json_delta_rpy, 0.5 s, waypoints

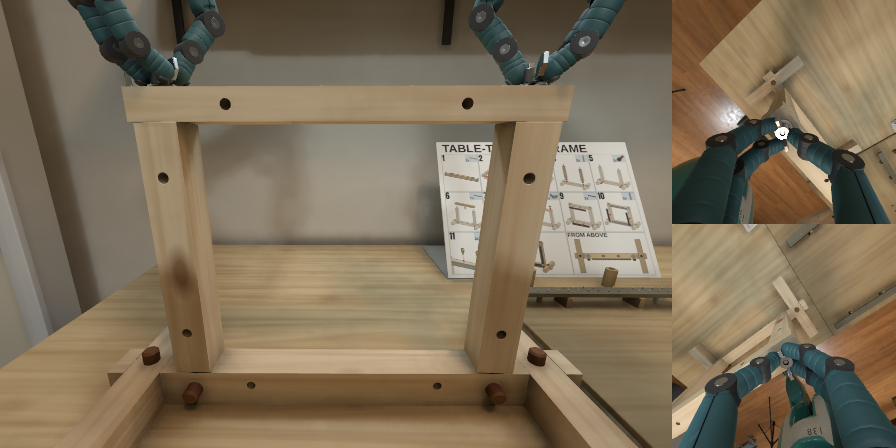R 468 -162 326, -1 1 -100, -55 -84 0, 3, tips 0 -11 145, 12 5 145, -12 13 147. L 469 142 326, 0 0 -100, 75 -66 0, 3, tips 0 11 144, 12 -13 147, -12 -5 145. Base. Head 0 15. Camera 201 0 264, 96 0 -27, 0 -100 0

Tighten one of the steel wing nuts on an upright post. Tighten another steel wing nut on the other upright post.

{"right": {"position": {"x": -0.1, "y": -0.3, "z": 2.1}, "rotation": {"roll": 0.0, "pitch": 0.0, "yaw": -11.7}, "grip": 0.00, "thumb": {"thumb_x": 0.0, "thumb_y": 14.1, "thumb_z": -7.0}, "index": {"index_x": 0.0, "index_y": -6.0, "index_z": -3.0}, "middle": {"middle_x": 0.0, "middle_y": -13.9, "middle_z": -5.9}}, "left": {"position": {"x": 0.1, "y": 0.3, "z": 0.8}, "rotation": {"roll": 0.1, "pitch": 0.0, "yaw": -11.8}, "grip": 0.00, "thumb": {"thumb_x": 0.0, "thumb_y": -12.0, "thumb_z": -6.0}, "index": {"index_x": 0.0, "index_y": 14.0, "index_z": -6.0}, "middle": {"middle_x": 0.0, "middle_y": 6.0, "middle_z": -3.0}}, "base": {"forward": 0.0, "left": -0.1, "turn_left": 0.0}, "head": {"pan": -0.1, "tilt": 0.0}}
